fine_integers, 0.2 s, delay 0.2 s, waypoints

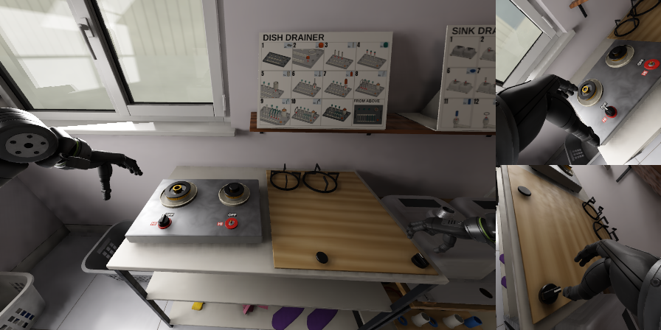R 556 -453 873, 1 2 -100, 63 78 2, 49, tips 13 8 105, 20 70 106, 6 70 105, -9 34 55, -18 33 50. L 386 414 1088, 0 0 -100, -100 0 0, 81, tips 13 10 103, 18 -89 104, 3 -90 105, -11 -90 102, -24 -88 86. Base. Camera 137 18 1370, 81 19 -56, 23 -97 0
55561,-45333,87332,10434,29595,397,4942,1256,835,10451,2003,7035,10551,556,7040,10537,-851,3416,5532,-1758,3328,5017,38593,41368,108761,22202,-22223,-30,8060,1264,1037,10329,1773,-8906,10425,335,-8955,10524,-1055,-9011,10210,-2364,-8789,8573,0,0,0

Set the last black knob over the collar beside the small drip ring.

55669,-45089,87392,10593,29547,344,4952,1265,883,10451,1998,7001,10549,552,7057,10539,-851,3414,5475,-1772,3331,4986,38712,41667,108600,22200,-22203,11,8060,1264,1037,10329,1773,-8906,10425,335,-8955,10524,-1055,-9011,10210,-2364,-8789,8573,-361,-486,-226
